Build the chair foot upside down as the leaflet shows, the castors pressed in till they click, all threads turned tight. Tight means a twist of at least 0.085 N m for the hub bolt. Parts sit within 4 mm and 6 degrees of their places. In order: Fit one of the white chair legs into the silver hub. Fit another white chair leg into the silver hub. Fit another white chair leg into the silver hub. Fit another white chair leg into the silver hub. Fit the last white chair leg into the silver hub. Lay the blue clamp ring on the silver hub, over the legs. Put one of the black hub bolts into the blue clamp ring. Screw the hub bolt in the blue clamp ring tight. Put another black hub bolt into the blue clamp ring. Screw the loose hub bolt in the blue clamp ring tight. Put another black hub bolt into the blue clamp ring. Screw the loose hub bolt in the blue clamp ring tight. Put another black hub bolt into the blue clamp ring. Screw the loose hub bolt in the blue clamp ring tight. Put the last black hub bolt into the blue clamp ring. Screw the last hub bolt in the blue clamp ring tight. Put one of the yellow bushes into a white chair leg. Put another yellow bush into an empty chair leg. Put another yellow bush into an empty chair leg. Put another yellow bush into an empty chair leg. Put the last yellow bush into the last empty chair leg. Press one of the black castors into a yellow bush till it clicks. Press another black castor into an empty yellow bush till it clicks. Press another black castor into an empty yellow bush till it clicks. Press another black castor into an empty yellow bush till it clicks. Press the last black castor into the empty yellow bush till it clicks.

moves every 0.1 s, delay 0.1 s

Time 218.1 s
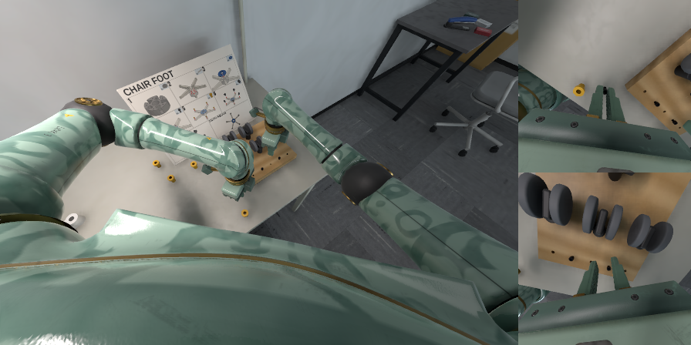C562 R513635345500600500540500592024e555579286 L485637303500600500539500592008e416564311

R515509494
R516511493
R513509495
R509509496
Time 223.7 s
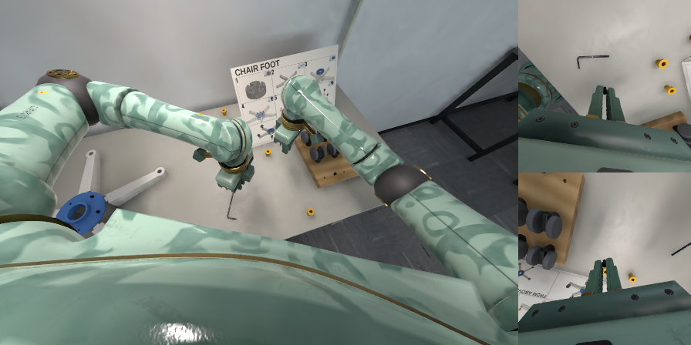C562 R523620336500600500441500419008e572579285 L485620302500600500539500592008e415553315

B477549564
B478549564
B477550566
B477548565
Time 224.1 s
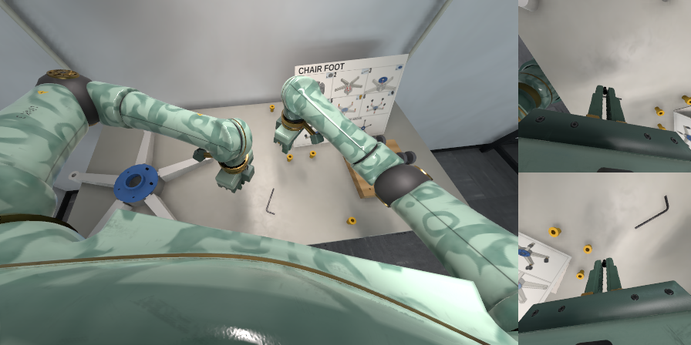C562 R523620336500600500441500419008e568579286 L485620302500600500539500592008e410553312

B476549565
B477549564
B478547562
B479546560
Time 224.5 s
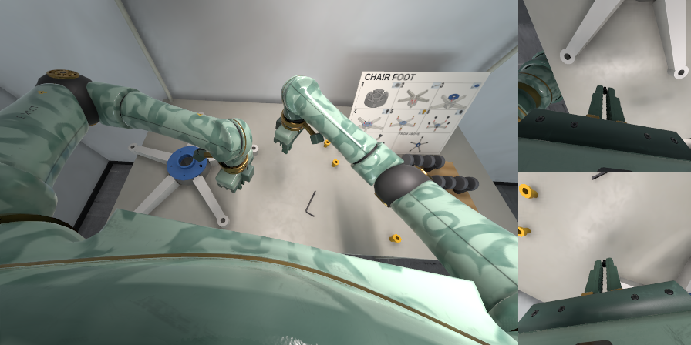C562 R523620336500600500441500419008e572579285 L485620303500600500539500592008e415553315

B480543557
B481541555
B482539552
B484536547
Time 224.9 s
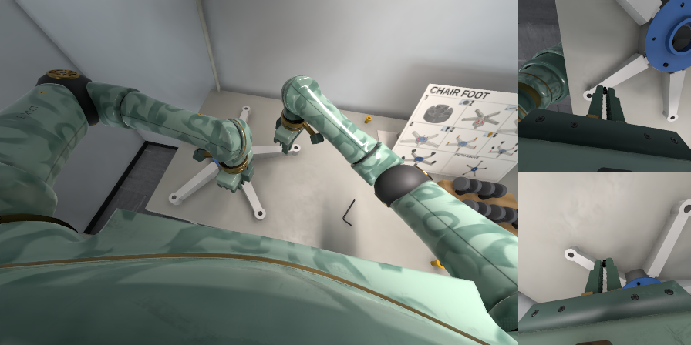C562 R523620336500600500441500419008e573579285 L485620303500600500539500592008e415553315

B486532542
B487529538
B489525532
B490521528
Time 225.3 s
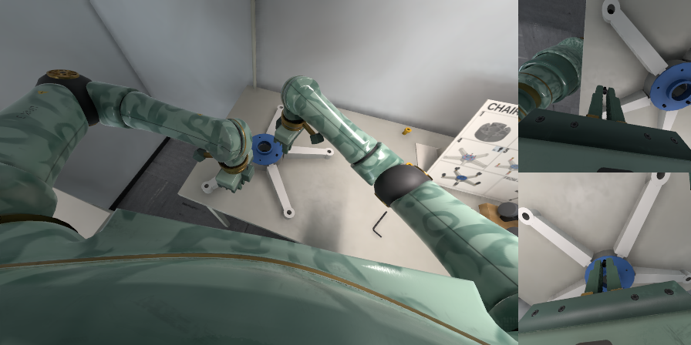C562 R523620336500600500441500419008e571579285 L485620303500600500539500592008e413553314

B492517523
B495513516
B497509510
B498504505
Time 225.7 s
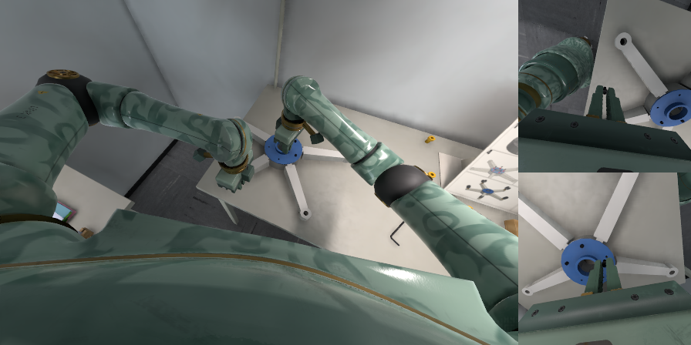C562 R523620336500600500441500419008e572579285 L485620303500600500539500592008e414553315

hold
hold
hold
hold
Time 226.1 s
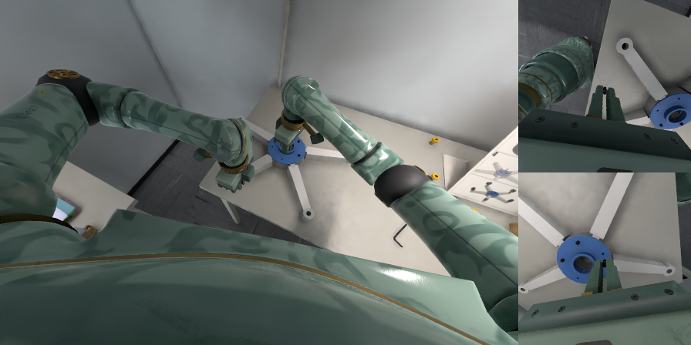C562 R523620336500600500441500419008e572579285 L485620303500600500539500592008e415553316

hold
hold
R502513499
R504526499
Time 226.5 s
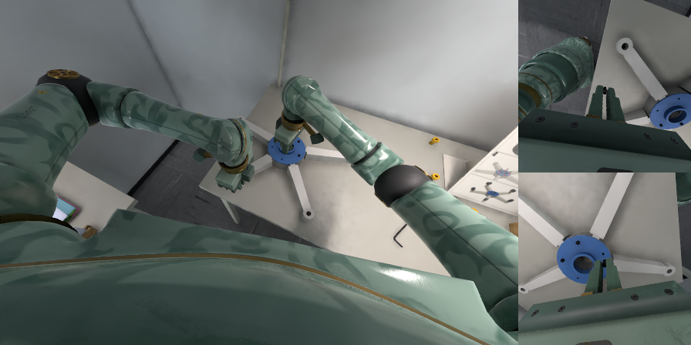C562 R523620336500600500441500419008e572580284 L485620303500600500539500592008e415553315

R504530499500501500500
R504525499
R502514499
R501504499
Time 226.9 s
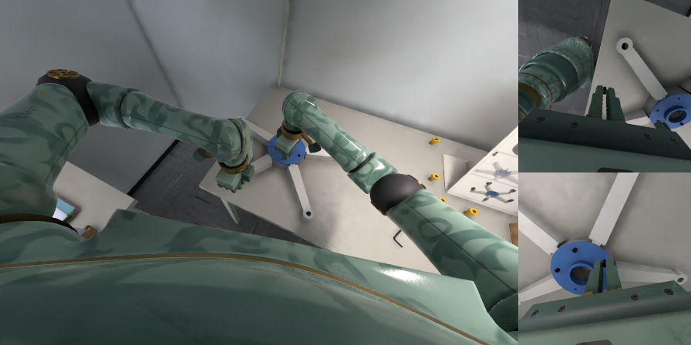C562 R525632336500600499440500420008e572584281 L485620303500600500539500592008e415553315

hold
hold
hold
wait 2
R495502505501500501500
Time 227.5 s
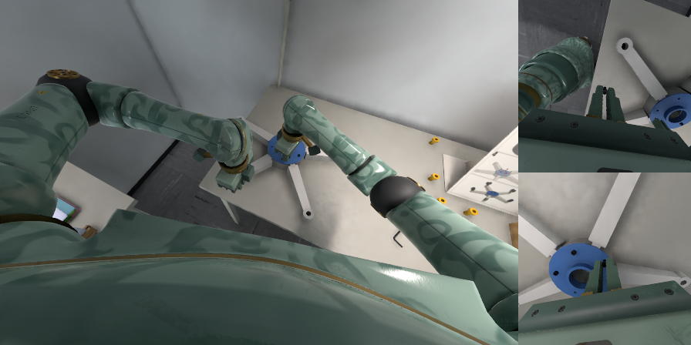C562 R525632335500600500440500420008e572584281 L485620303500600500539500592008e415553315

R491505509
R492505509
R495504506
R498504503
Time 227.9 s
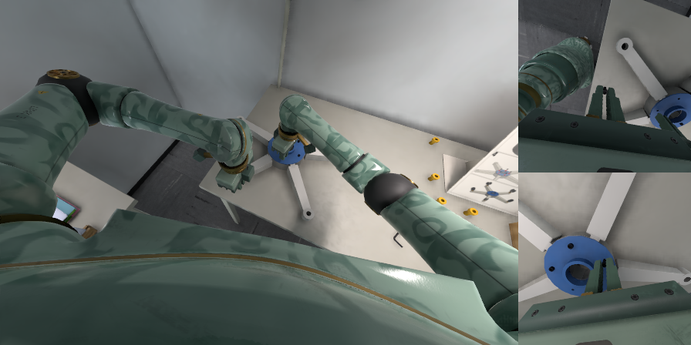C562 R522634338499600500440500420008e568583282 L485620303500600500539500592008e415553315

R499504501
R499505500
R500505499
hold
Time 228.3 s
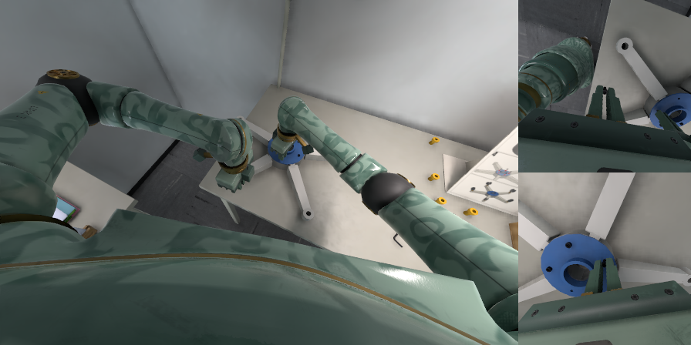C562 R522637339499600500440500420008e567583282 L485620303500600500539500592008e415553315

hold
hold
R500502500
R500504500
hold
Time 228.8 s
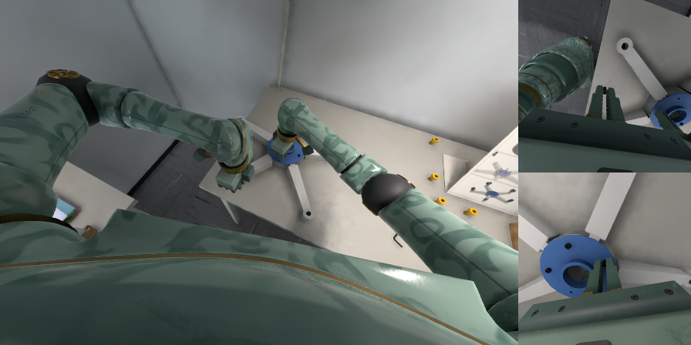C562 R522638339499600500440500420008e567584282 L485620303500600500539500592008e415553315

R500501500
hold
hold
R500501500
R500502500
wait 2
R500501500500524500500
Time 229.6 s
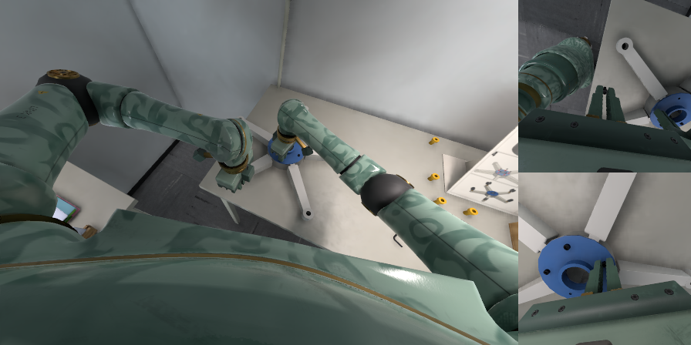C562 R522638339499600500440500420008e567584282 L485620303500600500539500592008e415553316

R499501500500547500500
R499501500500557501500
R499501500500559501500
R499501500500559501500e491507494
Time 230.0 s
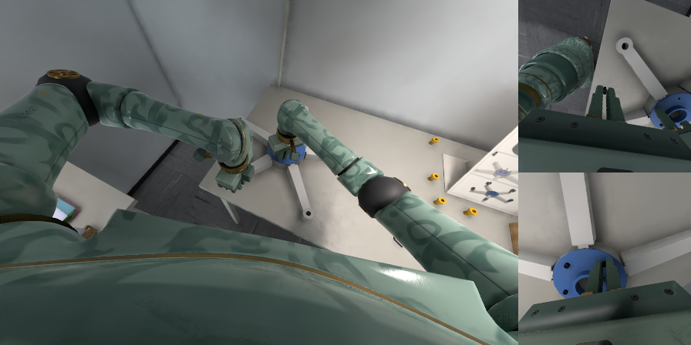C562 R522638339499600501402499482008e565585281 L485620303500600500539500592008e415553316

R499501500499559501500
R499501500499560501500
R499500500500559500500
R499500500500559500500
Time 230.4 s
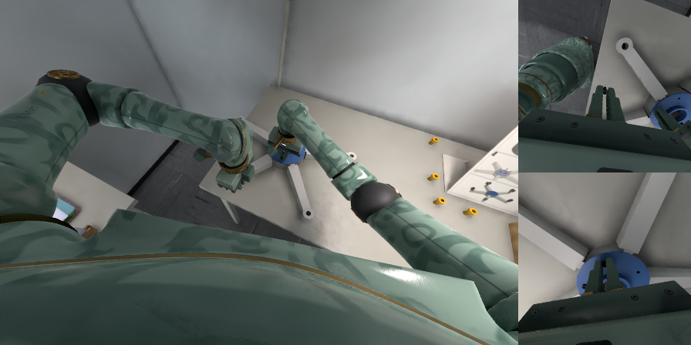C562 R522638339499600500415499553008e562587279 L485620303500600500539500592008e415553316

R498500501500559501500
R498500501500559501500
R498500501500559501500
R499500501500559501500
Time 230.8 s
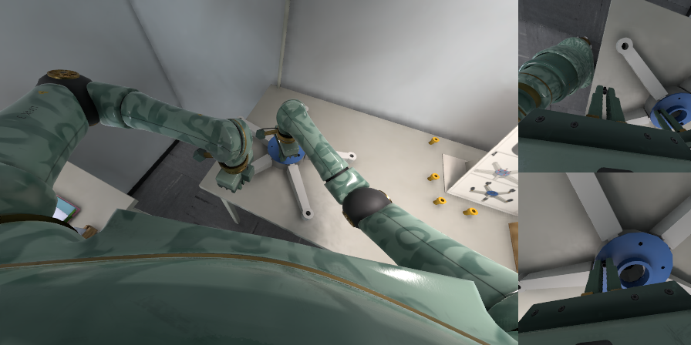C562 R522639339500600500494500600008e557590276 L485620303500600500539500592008e415553316

R498500501500559501500
R499500501500559501500
R499500501500559501500
R499500501500560501500
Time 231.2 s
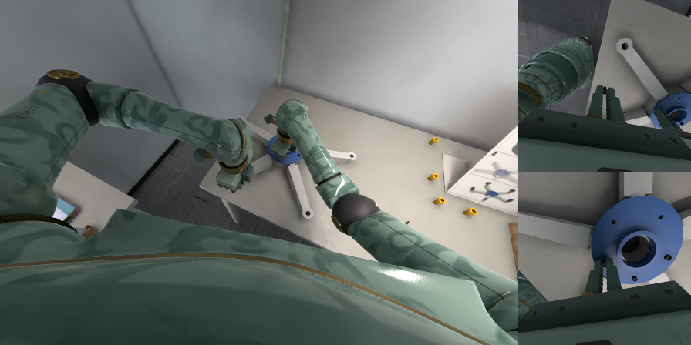C562 R522639339500600500571500571008e550592273 L485620303500600500539500592008e415553316

R499500502500560501500e487502496
R499500502500559501500e496500499
R499500501500559501500e502500501
R499500502500559501500e502500500
